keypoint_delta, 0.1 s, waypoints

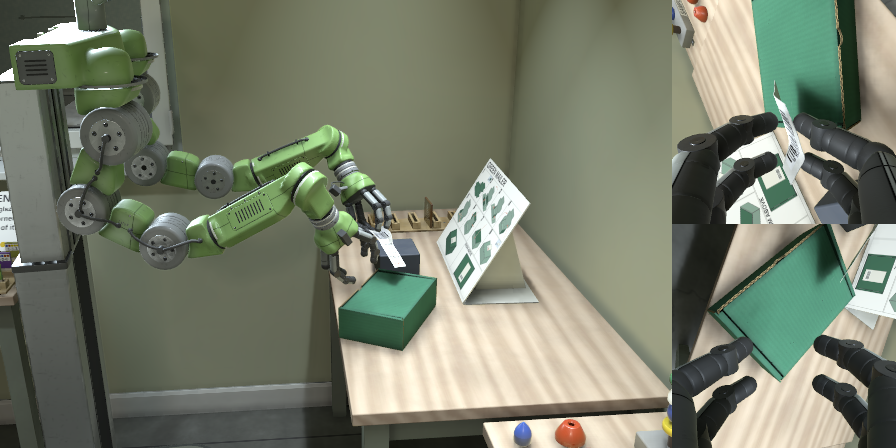R 35 627 1460, 42 83 36, 73 -55 40, 48, tips 18 -32 147, 18 32 147, -18 32 147, -18 -32 147. L 93 626 1685, 46 75 -48, -62 66 43, 11, tips 19 14 145, 18 -13 145, -18 -13 145, -18 21 145. Base. Camera 1599, -1 34 94, 100 2 0

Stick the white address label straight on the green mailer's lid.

R525514501516489509483514490t500513500i500487500m500488500r500512500 L483514478533477495524478503t500499499i500501500m500500500r500500500 B500500500
